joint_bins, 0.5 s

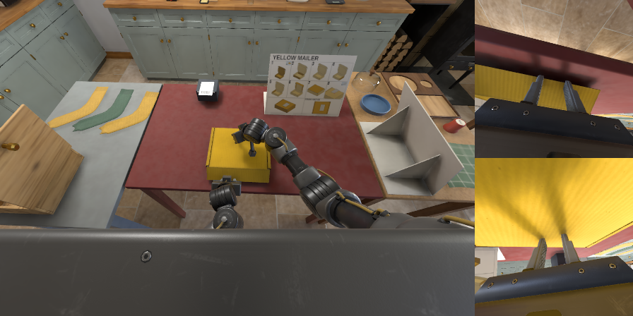R joints 29 1 -34 75 -25 -59 33, 628 -10 81, 52 28 -81, -48 88 0, 30. L joints -5 -6 -48 100 63 -53 -23, 413 39 33, 61 -3 -79, 5 100 0, 41. Torso joints 876. Base. Head 0 60. Camera 115 0 755, 50 0 -87, 0 -100 0

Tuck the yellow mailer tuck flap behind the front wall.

128 128 128 128 128 128 128 70 132 125 129 129 135 122 119 94 128 128 128 128 128 128
